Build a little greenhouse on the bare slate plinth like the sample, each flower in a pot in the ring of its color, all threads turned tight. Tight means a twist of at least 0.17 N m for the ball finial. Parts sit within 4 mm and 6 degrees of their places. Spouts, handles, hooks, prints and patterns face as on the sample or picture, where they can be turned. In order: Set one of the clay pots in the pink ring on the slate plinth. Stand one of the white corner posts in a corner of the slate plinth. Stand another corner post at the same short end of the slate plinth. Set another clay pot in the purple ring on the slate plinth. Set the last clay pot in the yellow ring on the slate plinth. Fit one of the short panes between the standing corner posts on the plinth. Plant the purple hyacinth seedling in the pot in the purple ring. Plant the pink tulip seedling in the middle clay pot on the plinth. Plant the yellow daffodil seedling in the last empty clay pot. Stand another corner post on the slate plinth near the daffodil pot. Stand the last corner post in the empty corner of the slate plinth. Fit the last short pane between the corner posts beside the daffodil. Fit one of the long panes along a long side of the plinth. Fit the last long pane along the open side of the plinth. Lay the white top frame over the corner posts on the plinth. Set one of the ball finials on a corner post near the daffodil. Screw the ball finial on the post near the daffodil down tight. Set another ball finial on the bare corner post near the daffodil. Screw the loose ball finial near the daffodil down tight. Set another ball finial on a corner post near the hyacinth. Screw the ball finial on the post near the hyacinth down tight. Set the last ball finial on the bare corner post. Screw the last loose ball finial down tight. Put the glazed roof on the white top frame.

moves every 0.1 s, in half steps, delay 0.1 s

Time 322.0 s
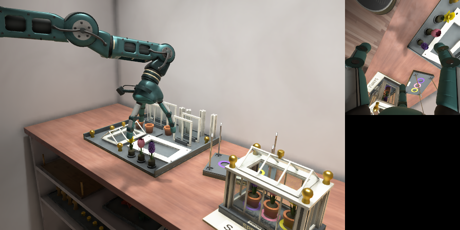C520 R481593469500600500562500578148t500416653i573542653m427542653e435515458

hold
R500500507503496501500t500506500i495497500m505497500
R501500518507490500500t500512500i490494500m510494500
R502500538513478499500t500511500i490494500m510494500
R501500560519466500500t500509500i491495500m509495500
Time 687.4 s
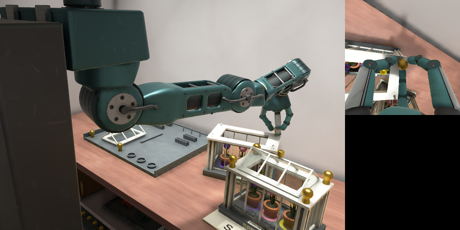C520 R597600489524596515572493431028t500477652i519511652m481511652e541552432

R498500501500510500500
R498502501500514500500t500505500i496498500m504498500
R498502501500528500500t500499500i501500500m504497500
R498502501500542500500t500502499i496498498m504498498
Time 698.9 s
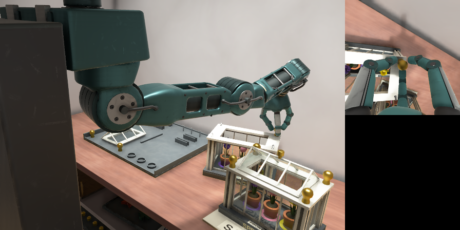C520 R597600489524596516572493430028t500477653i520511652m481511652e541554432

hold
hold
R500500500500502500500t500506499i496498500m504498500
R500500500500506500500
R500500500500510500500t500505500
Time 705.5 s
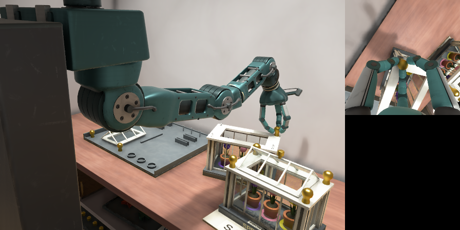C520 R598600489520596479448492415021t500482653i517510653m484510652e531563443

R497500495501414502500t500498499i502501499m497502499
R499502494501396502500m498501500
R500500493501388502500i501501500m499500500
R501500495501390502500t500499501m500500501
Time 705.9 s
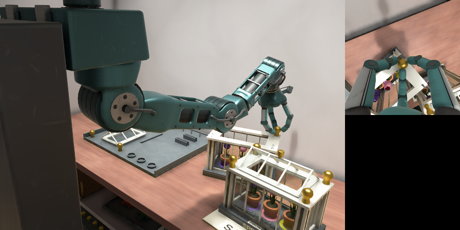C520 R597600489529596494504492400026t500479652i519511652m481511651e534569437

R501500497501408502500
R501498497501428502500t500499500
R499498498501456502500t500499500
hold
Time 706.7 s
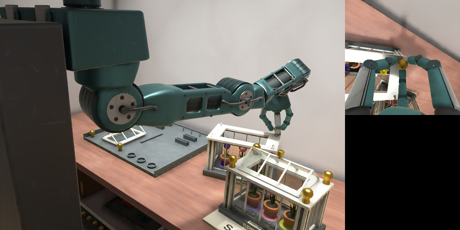C520 R597600489524596516572493431028t500478653i519511652m481511652e541554432

R500498500500506500500t500505500i497498501m504498500
R498500501500510500500
R498500501500516500500t500505500i496498500m504498500
R498502501498528501500t500500499i495497500m502499500
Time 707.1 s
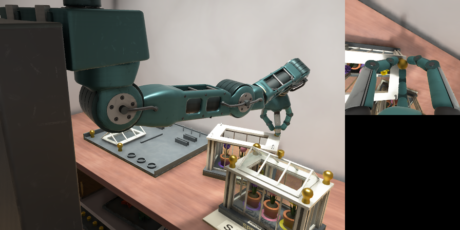C520 R597599489525596515569493428023t500481653i518510653m483510653e541556432

R499502503500542500500t500507497i490494495m509495496
R499500503500554500500t500515492i481489488m518490489
R499500503500564500500t500521489i475485482m525485483
R499500503500574500500
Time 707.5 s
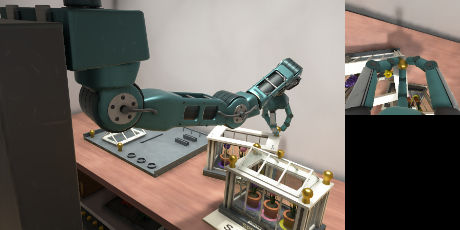C520 R597600489528596507546493411019t500483652i516509653m485509652e538565433

R499498503499580498500i476486484
R499498503499582498500
R499498503500582500500
R500498500500582500500t500517491
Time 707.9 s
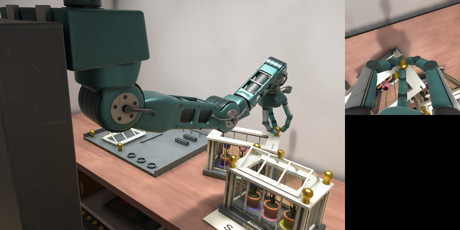C520 R598600489527596491494493400018t500485651i516509652m485509652e533569438

R501498502501580497500
R500498500501568497500
R500498500499552498500
R498498497500532500500
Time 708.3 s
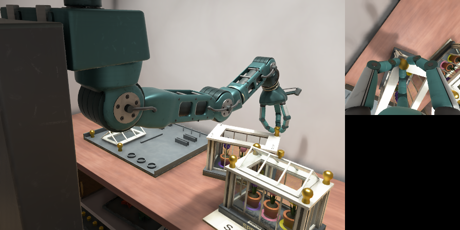C520 R598600490520596479444493418018t500485651i517510653m485509652e531562444

Ri473485482
hold
hold
Rt500509496i486492492m513493493
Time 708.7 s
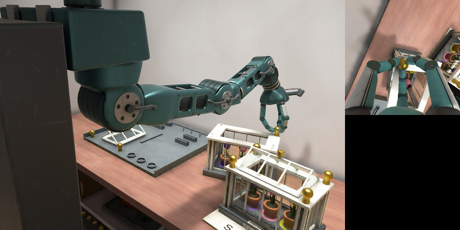C520 R598600489517596476433493426017t500485651i516509652m485509652e530558445

Rt500501500i500500501m501500500
Rt500499500i501500500m499500500
Rt500499500i501501500m499501500
Rt500499499i502501499m498501499
Rt500498499i502501499
Rt500494500i504502500m495503500
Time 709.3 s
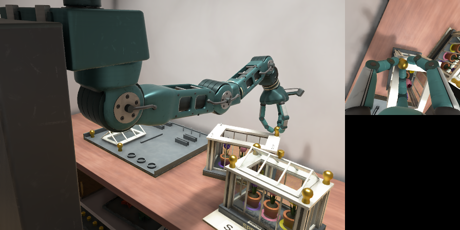C520 R598600489517596476433493426023t500481652i518511653m483510652e530558445

Rt500493500i503502500
Rt500496501
hold
hold
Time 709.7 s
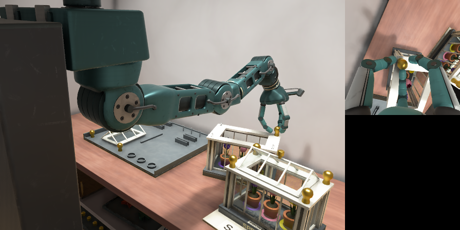C520 R598600489516596476433493426033t500475652i522513653m479512652e530558445

hold
R500500500500494500500
R498500501500486500500
R499500498500474500500
R499500498500462500500
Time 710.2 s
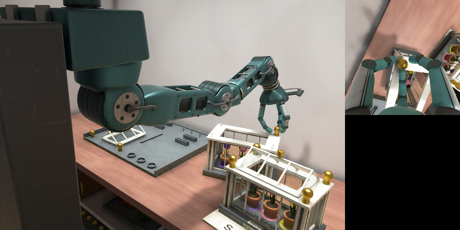C520 R597600489518596477436493423033t500475653i522513653m478512652e530560445

R498502497500450500500
R498500497498438501500
R500500496499418503500
R500500496499400503500
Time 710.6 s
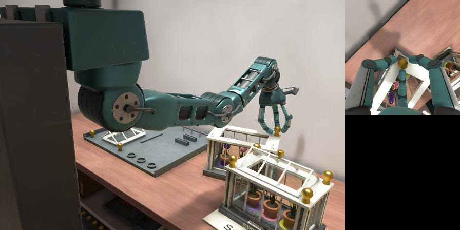C520 R597600489524596484466493406033t500475653i522513653m478512652e531568441

R501502495501392502500
R501500495501394502500
R502500496501410502500
R501498497501428502500
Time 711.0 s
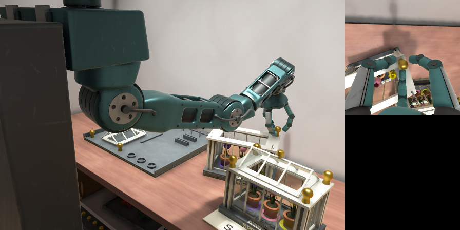C520 R597600489528596504538492408033t500475653i522513653m478512652e537566434

R499498498500460500500
R499498498500486500500
hold
hold
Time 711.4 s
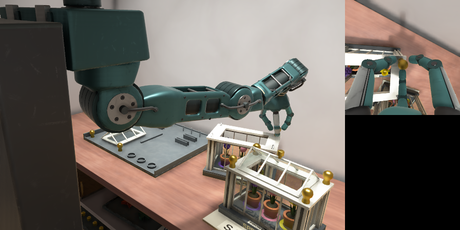C520 R597600489525596513567493426033t500475653i522513653m478512652e541557432

R501500502t500503500i497499500m502499500
R501500502500502500500t500505500i496497500m504498500
R500500500500504500500t500505500
R500500500500506500500t500505500i495497500m504498500
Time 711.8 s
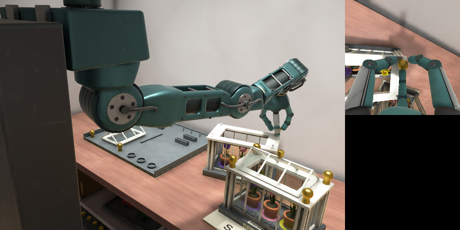C520 R597600489525596513566493426029t500478653i520512653m480512652e541556432

R500500500500508500500t500505500i495497500m504498500
R498500501500514500500t500505500i495497500m504498500
R498500501500528500500t500500499i500500499m501499500
R499502503500542500500t500508496i489493494m509495495
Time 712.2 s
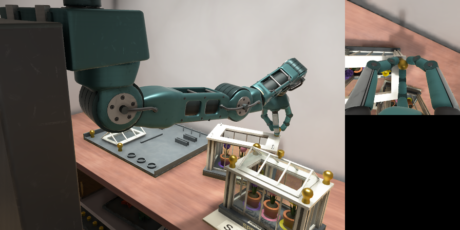C520 R597600489526596512562493421021t500482653i517510654m483510653e540559433

R501502502500552500500t500516491i478488486m519489488
R499500503499558498500t500522488i471484480m526485482
R499500503499564498500t500520489i472484481
R499498503500570500500m525486484
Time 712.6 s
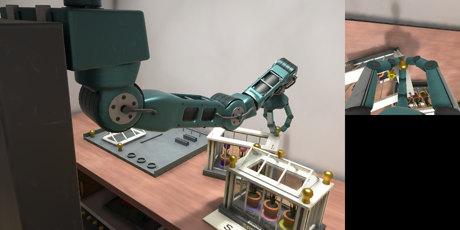C520 R597600489528596502531493405018t500484651i516509652m485509652e537566435

R499498503500574500500
R501498502500574500500i473485482
R500498500499572498500
R497498499501570497500t500516492m527485483
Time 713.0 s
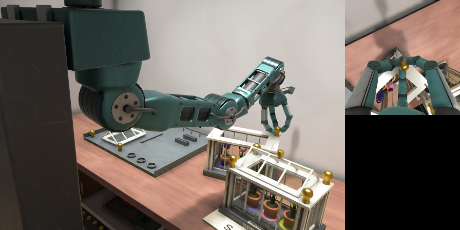C520 R598600490525596488481492402017t500487651i516509652m483510652e533567439

R498498501501560497500t500516491i473485482m527485482
R499498498500548500500
R498498497500528500500i471484481m526486483
Rt500515492i471485481m526487483
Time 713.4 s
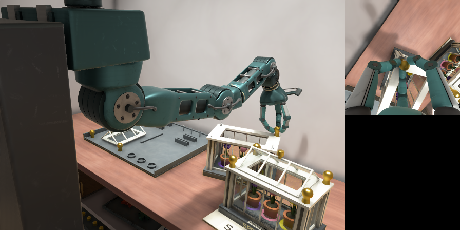C520 R598600490519596478443493418017t500487650i517510653m484509652e531561444

R495498496500504500500i472485481m527487482
Ri472486481m527487482
Ri472486481m527487482
R497498499500500500500i472486481m528487482
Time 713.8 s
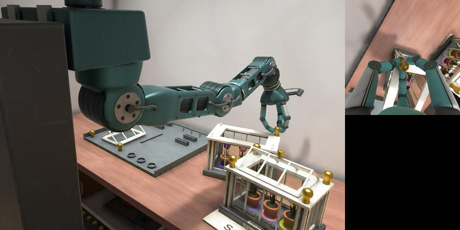C520 R598600490518596478440493421017t500487651i516509652m483510652e531560444

Ri472486481m528487482
Rt500514492i472487481m528487482
Ri471487481m528487482
R498498501500500500500i471487481m528487482
Ri471487481m529488482
